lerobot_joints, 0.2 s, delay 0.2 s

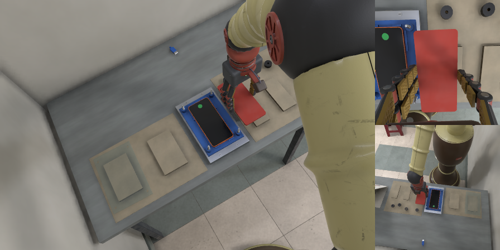R joints 47 31 28 84 -1 36 -20, 451 -447 90, -1 0 -100, -44 -90 0, 71. Torso joints 330. Base. Camera 236 -27 900, 33 -29 -90, -82 -55 -13
{"j1.pos": 46.6, "j2.pos": 31.4, "j3.pos": 28.4, "j4.pos": 83.7, "j5.pos": -0.5, "j6.pos": 36.4, "j7.pos": -20.0, "grip.pos": 54, "t1.pos": 330.0, "forward.pos": 0.0, "left.pos": 0.0, "turn_left.pos": 0.0}

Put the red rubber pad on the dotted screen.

{"j1.pos": 38.8, "j2.pos": 29.7, "j3.pos": 29.7, "j4.pos": 86.1, "j5.pos": 0.5, "j6.pos": 34.6, "j7.pos": -12.2, "grip.pos": 48, "t1.pos": 330.0, "forward.pos": 0.0, "left.pos": 0.0, "turn_left.pos": 0.0}
